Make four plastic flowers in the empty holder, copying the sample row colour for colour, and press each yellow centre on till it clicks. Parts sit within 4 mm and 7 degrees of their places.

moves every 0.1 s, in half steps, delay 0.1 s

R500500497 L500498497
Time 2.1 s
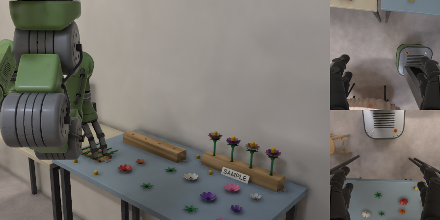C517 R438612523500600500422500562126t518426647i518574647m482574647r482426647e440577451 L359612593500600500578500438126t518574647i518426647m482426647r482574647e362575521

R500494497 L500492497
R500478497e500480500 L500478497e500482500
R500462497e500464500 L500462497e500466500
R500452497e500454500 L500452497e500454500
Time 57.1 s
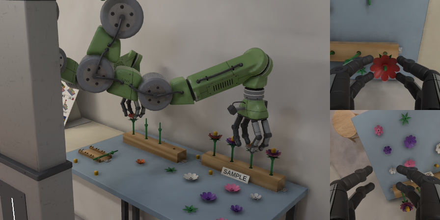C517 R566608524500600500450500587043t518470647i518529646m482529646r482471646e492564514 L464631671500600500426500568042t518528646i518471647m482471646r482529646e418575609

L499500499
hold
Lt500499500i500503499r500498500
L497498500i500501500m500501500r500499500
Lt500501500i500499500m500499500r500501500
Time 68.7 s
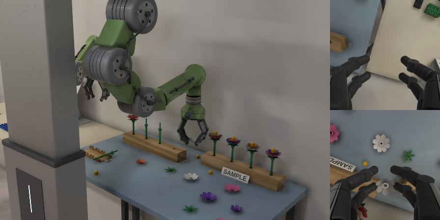C517 R525632597501600500404501529021t518481646i518518645m482524646r482477646e478576535 L418618698500600500409500541057t518536646i518464647m482464646r482536646e404574625

R426482582501498501500
R425480583501496501500
R423480582
R423480582503498503500
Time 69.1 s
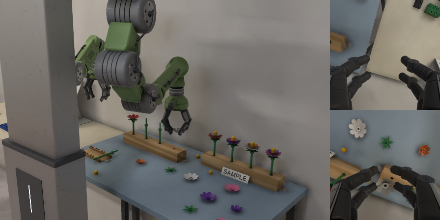C517 R510628614501600500404501527021t518481646i518518645m482524646r482477646e480576542 L418618698500600500409500541057t518536646i518464647m482464646r482536646e404574625

R423480582503498503500
R423480582501496501500
R425480580
R426480582501498501500
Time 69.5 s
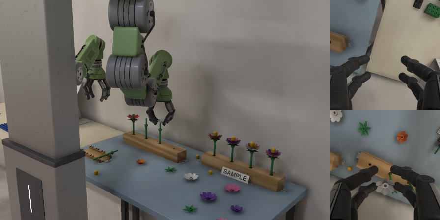C517 R494624631501600500403501525021t518481646i518518645m482524646r482477646e480574554 L418618698500600500409500541057t518536646i518464647m482464646r482536646e404574625

R426480582501498501500
R425480583501496501500
R425480580
R425480580501498501500
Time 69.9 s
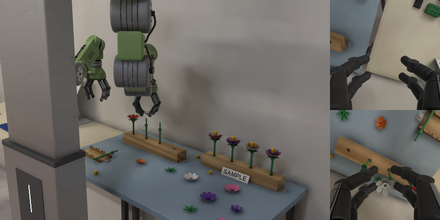C517 R479620648501600499403501523021t518481646i518518645m482524646r482477646e477570570 L418618698500600500409500541057t518536646i518464647m482464646r482536646e404574625

R426482579501498501500
R432488573
R452508551501498501500
R475524526
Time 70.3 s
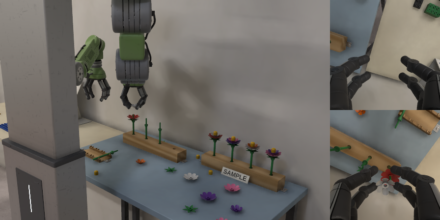C517 R464618664501600499403501522021t518481646i518518645m482524646r482477646e471563586 L418618698500600500409500541057t518536646i518464647m482464646r482536646e404574625

R493522507504498501500
hold
hold
hold
